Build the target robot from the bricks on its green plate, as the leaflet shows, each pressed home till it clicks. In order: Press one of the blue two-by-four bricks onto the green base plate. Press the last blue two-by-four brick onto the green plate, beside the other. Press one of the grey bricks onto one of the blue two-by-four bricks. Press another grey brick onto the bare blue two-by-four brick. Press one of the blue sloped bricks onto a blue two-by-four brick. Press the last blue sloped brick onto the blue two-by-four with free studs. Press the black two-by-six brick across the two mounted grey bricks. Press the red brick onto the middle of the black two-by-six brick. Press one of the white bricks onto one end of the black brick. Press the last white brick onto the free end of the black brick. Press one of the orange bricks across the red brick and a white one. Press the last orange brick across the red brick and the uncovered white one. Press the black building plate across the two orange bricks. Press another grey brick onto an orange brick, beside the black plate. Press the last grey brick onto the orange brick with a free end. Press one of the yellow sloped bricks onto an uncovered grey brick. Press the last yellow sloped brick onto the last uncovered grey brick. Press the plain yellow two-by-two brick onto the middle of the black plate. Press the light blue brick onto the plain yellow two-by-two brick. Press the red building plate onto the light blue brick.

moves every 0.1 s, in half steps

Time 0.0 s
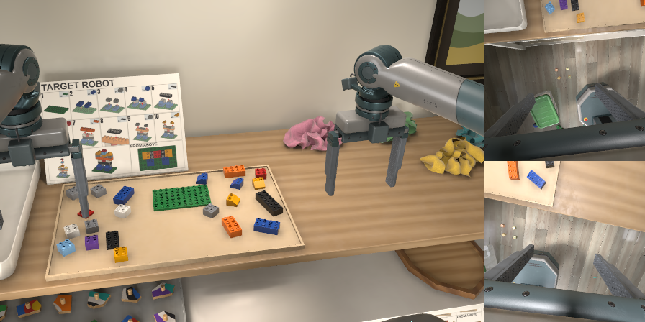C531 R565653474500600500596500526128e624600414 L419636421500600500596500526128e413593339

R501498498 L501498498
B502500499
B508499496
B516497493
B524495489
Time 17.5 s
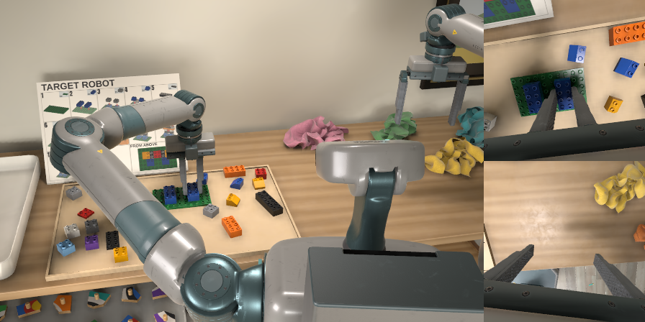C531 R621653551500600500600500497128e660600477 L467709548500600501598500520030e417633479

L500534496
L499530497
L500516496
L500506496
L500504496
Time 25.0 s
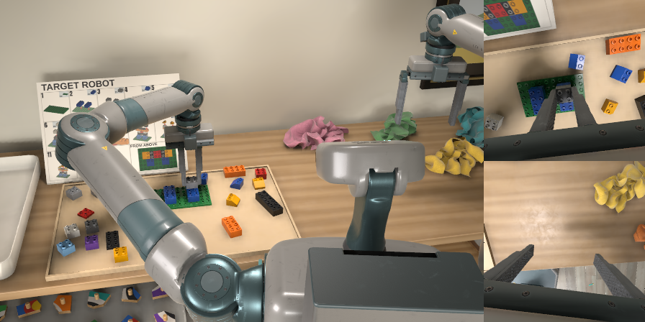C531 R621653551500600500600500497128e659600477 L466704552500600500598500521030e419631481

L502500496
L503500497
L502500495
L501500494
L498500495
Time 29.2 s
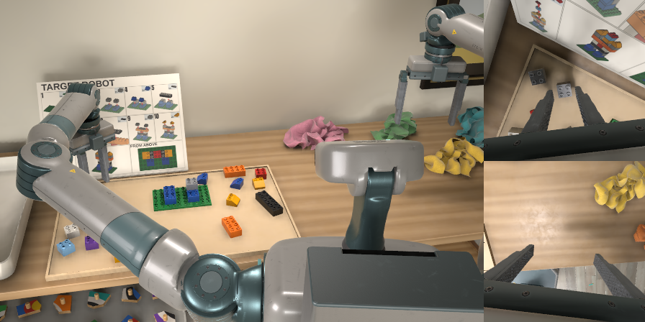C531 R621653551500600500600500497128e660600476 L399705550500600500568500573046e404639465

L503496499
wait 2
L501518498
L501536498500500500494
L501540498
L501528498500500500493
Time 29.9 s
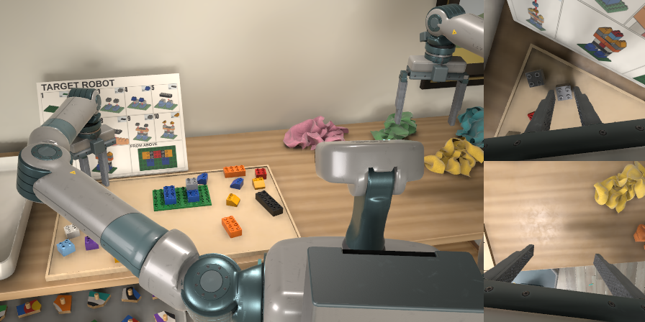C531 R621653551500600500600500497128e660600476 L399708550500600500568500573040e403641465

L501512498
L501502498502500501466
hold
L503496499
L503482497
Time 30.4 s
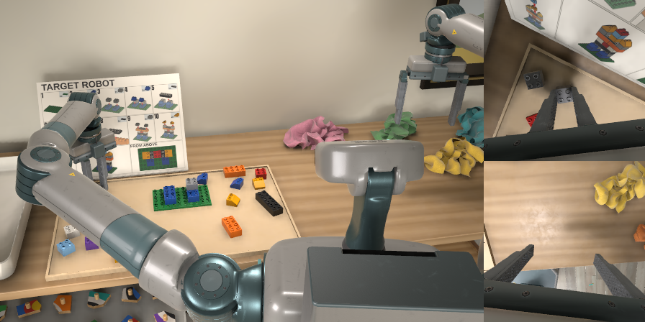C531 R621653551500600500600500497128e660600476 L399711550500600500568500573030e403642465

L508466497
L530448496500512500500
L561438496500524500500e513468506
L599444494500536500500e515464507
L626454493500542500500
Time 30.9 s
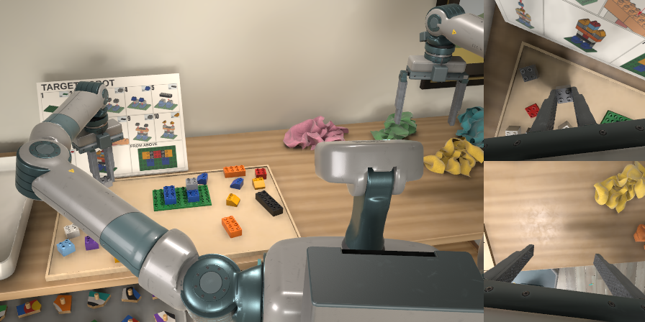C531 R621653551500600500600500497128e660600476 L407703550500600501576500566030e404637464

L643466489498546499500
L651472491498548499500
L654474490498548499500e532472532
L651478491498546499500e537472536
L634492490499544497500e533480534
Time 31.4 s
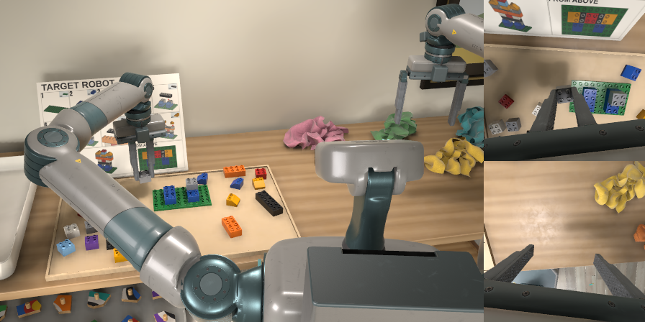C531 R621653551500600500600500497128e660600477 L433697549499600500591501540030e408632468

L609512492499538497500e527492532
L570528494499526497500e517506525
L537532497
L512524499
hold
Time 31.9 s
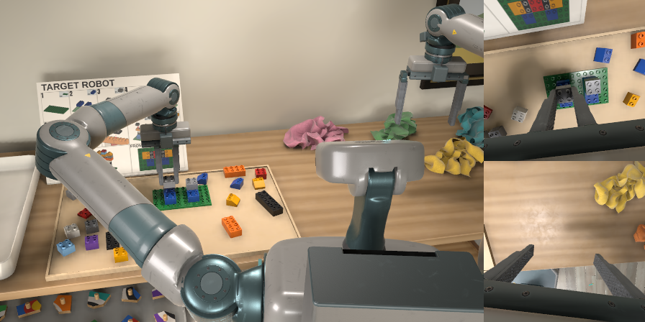C531 R621653551500600500600500497128e659600476 L451701548500600499598500521030e412632472

hold
hold
hold
L501502498502500501500
L500508500
L499510502502502501500
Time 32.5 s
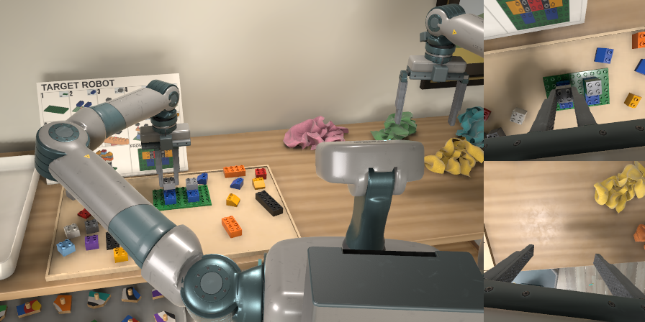C531 R621653551500600500600500497128e660600476 L451702548500600500598500521030e411632472

L498510504
L500506504
L503502503
L504500500
L504502495
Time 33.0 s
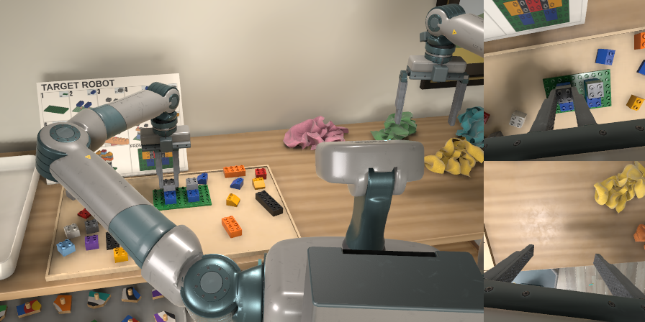C531 R621653551500600500600500497128e660600476 L451704549500600500598500520030e411633473

L502512495
L500524496
L500524496
hold
L500510496
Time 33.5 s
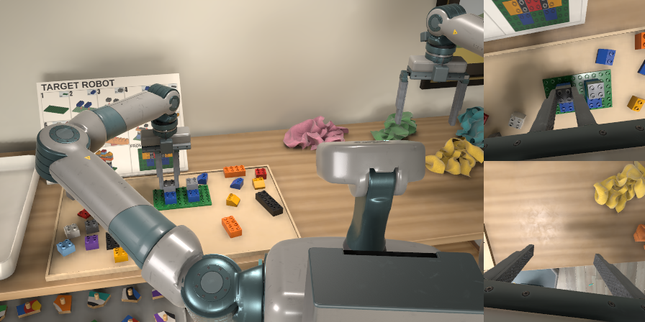C531 R621653551500600500600500497128e660600477 L451705549500600501598500520030e411634473

L500504496
L500502496
hold
hold
L500500496500500500516
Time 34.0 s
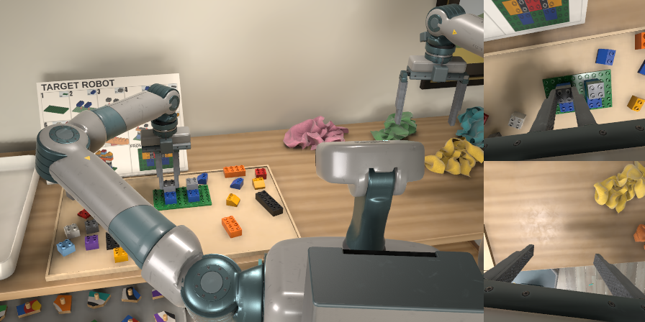C531 R621653551500600500600500497128e659600477 L451705549500600501598500520030e411634473

L500494496
L502474496
L503450499500502500500e510478502
L511438500500520500500e516472507
L520442504499542502500e520476513
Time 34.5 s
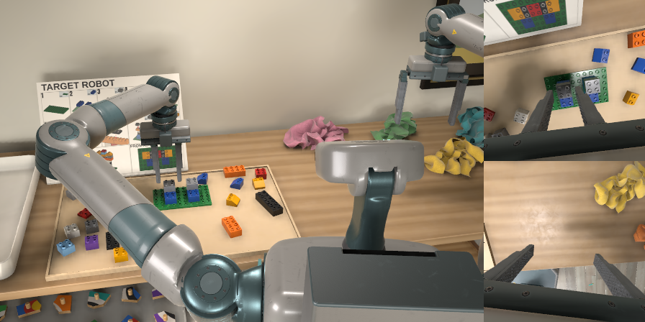C531 R621653551500600500600500497128e660600476 L451698549500600501599500514046e412631472

L537460510499562502500e528484526
L553476515500572500500e533490534
L564490518500576500500
L571494518500578500500
L572498519500578500500
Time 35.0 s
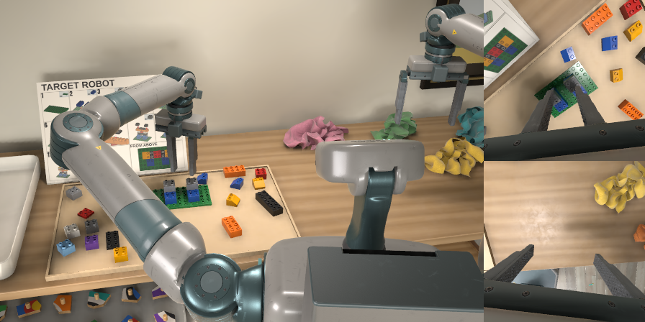C531 R621653551500600500600500497128e660600477 L462694552500600500593500464046e417629478

L572498519500578500500
L572498521500578500500e548500545
L572500521500578500500e550498544
L572502521500578500500
L572506521500578500500
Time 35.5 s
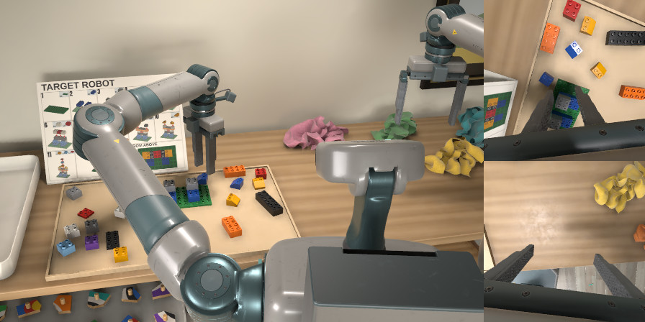C531 R621653551500600500600500497128e660600476 L477695557500600500560500420046e426629486

L572510521500578500500
L570514520500578500500
L571518518500578500500e550514540
L568520519501578498500e549512537
L566524519501578498500e547518536
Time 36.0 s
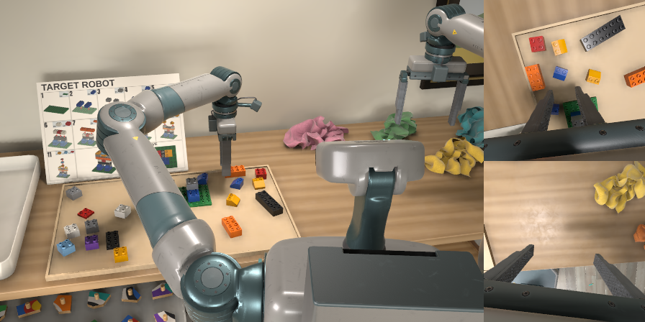C531 R621653551500600500600500497128e660600476 L491698561500600499509499400046e436631495

L561528516501578498500e544524535
L545532511502568501500
L526534505502554501500
L510524502502534501500
hold
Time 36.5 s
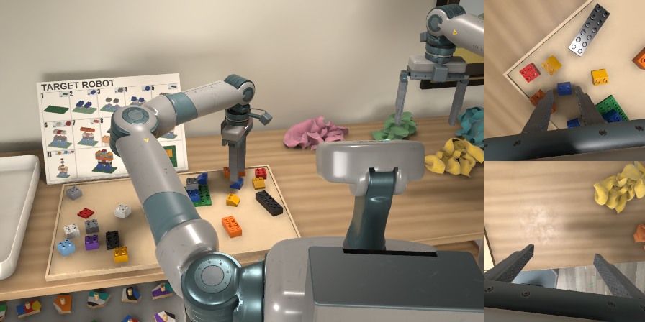C531 R621653551500600500600500497128e660600476 L498705563499600500469500405046e442636500

hold
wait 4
L499498497
L497500497
hold
hold
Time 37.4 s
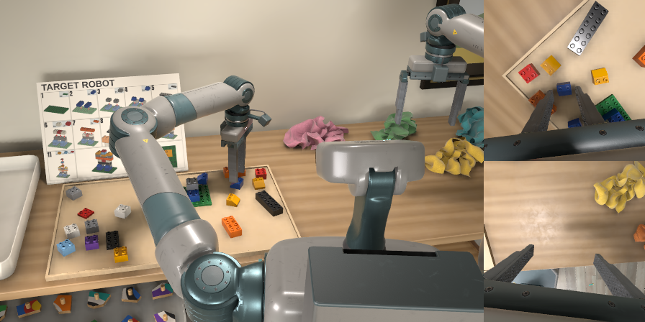C531 R621653551500600500600500497128e660600476 L498705563500600500467500405046e441636499

hold
hold
L501518498
L500536500501500498494
L500540500
L500528500500500500488
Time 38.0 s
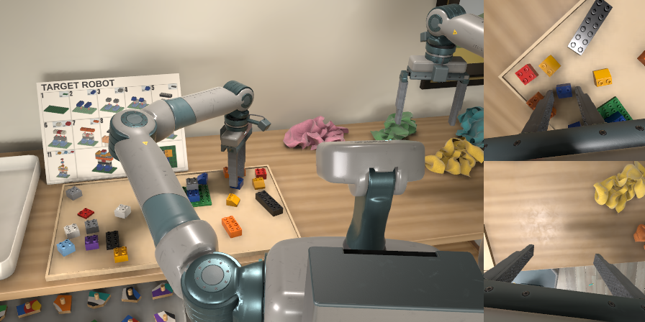C531 R621653551500600500600500497128e660600476 L498710563500600500468500405046e441639500

L501512498500500500500
hold
hold
L501498498500500500466
hold
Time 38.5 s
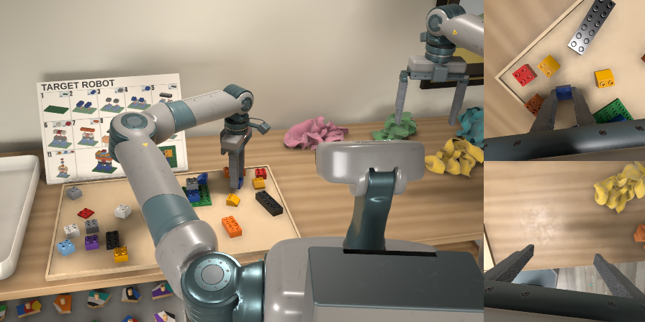C531 R621653551500600500600500497128e660600476 L498711563500600500468500405030e441640500

L501496498
L499484497
L499468497500496500500
L494454495500480500500e502476495
L486446492500460500500e497468488
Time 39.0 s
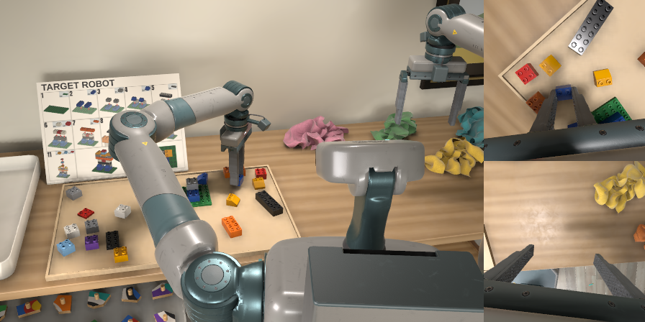C531 R621653551500600500600500497128e660600476 L498708563500600500470500405030e441638500

L471448483500440500500e483468479
L456454476500430500500e470476474
L446462469498426499500e462478468
L440466467498424499500
L438468466498424499500
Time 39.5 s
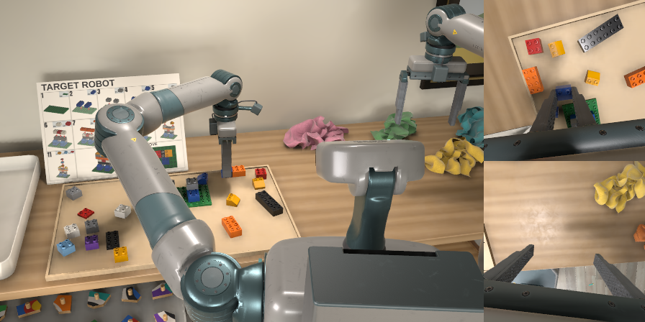C531 R621653551500600500600500497128e660600476 L490700560500600500511500401030e434632494

L438468466500424500500
L437470465499424502500e459482460
L437474465499424502500e459486460
L435480464499424502500e461488461
L435486464500424500500e456494456
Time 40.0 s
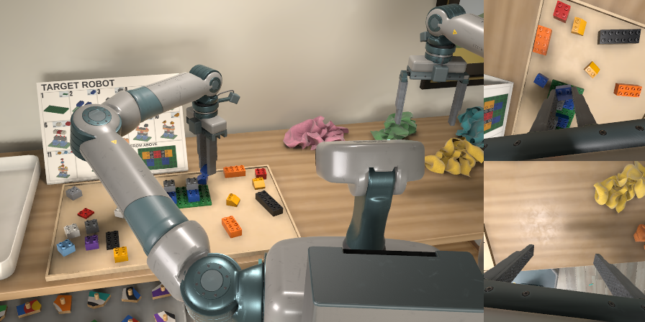C531 R621653551500600500600500497128e660600476 L476694552500600500565500424030e424629485

L433492464500424500500e456496456
L434494462498424499500e458500457
L434498462498424499500e460502458
L433498464498424499500
L433500464500424500500
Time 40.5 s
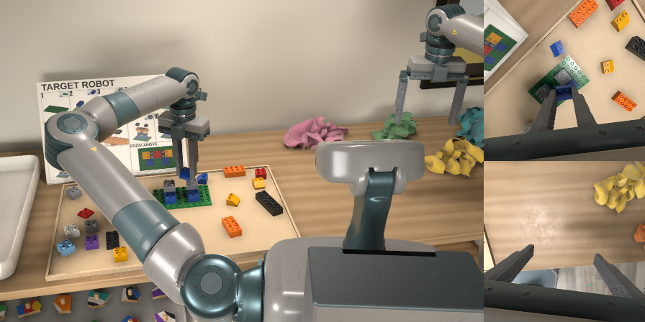C531 R621653551500600500600500497128e660600476 L462693545500600500595500469030e415628474

L437502465499424502500
L449516471499430502500
L465530480499436502500e480512480
L482544487500456500500e487514490
L492550492
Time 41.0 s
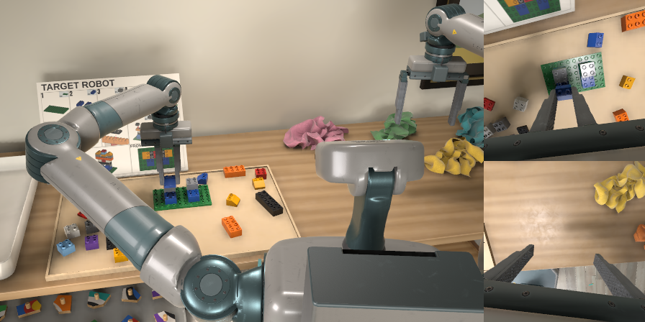C531 R621653551500600500600500497128e660600477 L453697540500600500599500516030e408631468

L500538496
hold
hold
L501498498
hold
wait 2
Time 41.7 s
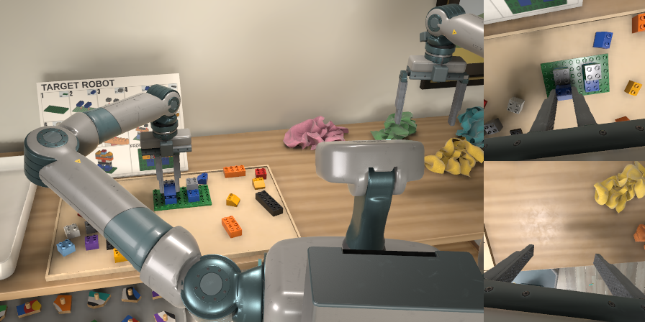C531 R621653551500600500600500497128e660600477 L452702540500600500598500520030e407633467

hold
hold
L503498499
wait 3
L501502498
L500506500
L499508502
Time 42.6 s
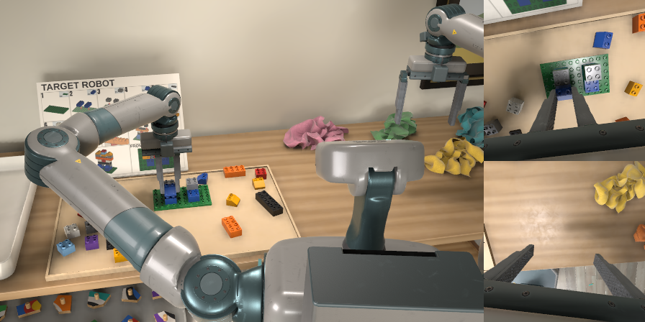C531 R621653551500600500600500497128e660600477 L452703540500600500598500520030e408633468

L499508502
L502506501
L504504500
L503500499502500501500
L499502497
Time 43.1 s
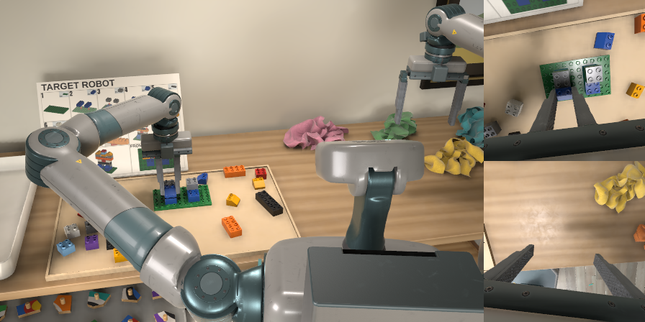C531 R621653551500600500600500497128e660600477 L452704541500600500598500520030e408633468

L499512497
L501522498
L501524498
L501518498
L501510498
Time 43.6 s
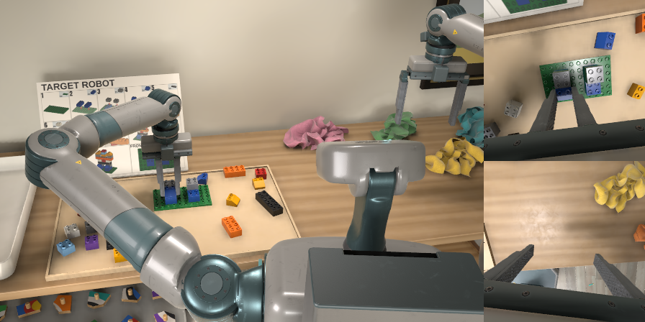C531 R621653551500600500600500497128e660600477 L452705541500600501598500520030e407634468

L501502498
L501500498
hold
hold
L501498498500500500516
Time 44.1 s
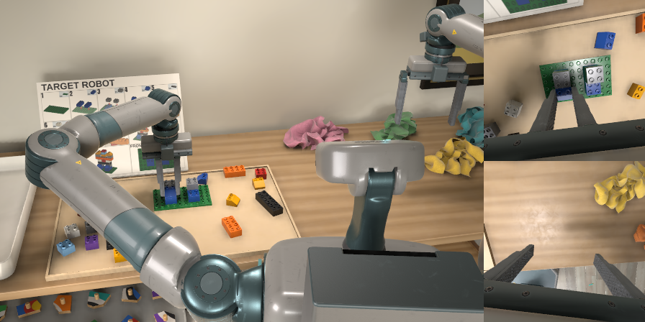C531 R621653551500600500600500497128e659600477 L452705541500600500598500520030e407634468

L501492498
L501472498
L501450498500504500500e509476500
L504440502500520500500
L509444509500542500500
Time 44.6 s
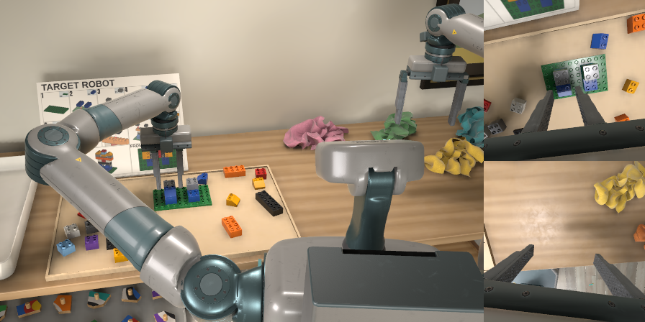C531 R621653551500600500600500497128e660600476 L452698541500600500599500514046e408632468

L518460523500560500500
L528476535499570502500
L534490546499574502500
L537494549500576500500e544496553
L537498549500578500500e545498551
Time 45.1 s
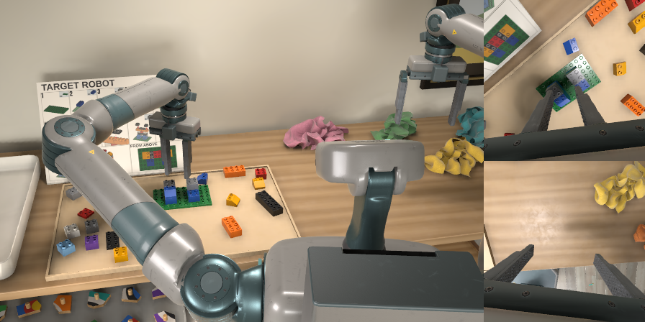C531 R621653551500600500600500497128e660600477 L457695548500600499596500470046e414630475

L537496549502578501500e547500552
L539498550502578501500e549504552
L538498552502578501500e548508550
L536500551500578500500e550510551
L536502551500578500500e551512549
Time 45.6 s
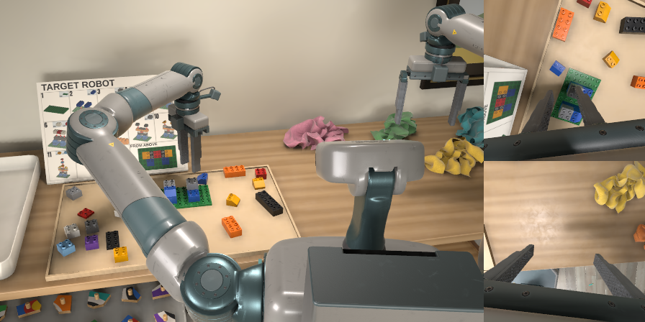C531 R621653551500600500600500497128e660600476 L465695559500600500565500424046e423630485

L535510549500578500500e551516549
L532520545502578501500e544520544
L528534536502578501500e534530537
L521544527503574499500e521532527
L513544515503566499500
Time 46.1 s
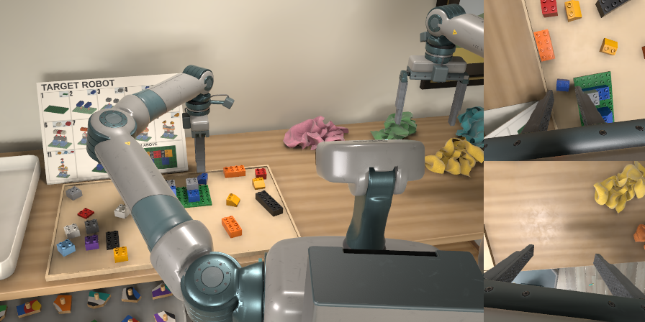C531 R621653551500600500600500497128e660600476 L471701568500600499511499401046e431634493

L506538507501554498500
L504524502500534500500
L501512498
hold
hold
hold
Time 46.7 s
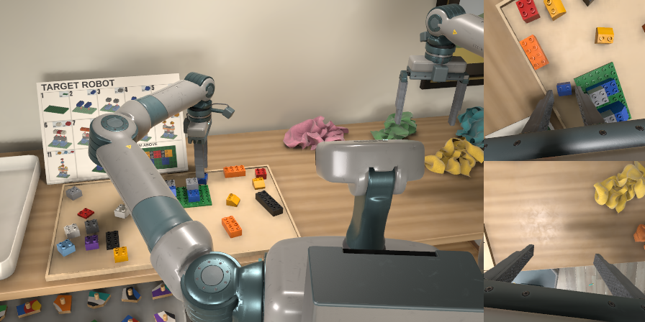C531 R621653551500600500600500497128e660600476 L472705569500600499492499400046e431638494

L499514497502500501500
L499528497503500499494
L499532497
L499524497501500498494
L501512498500500500500
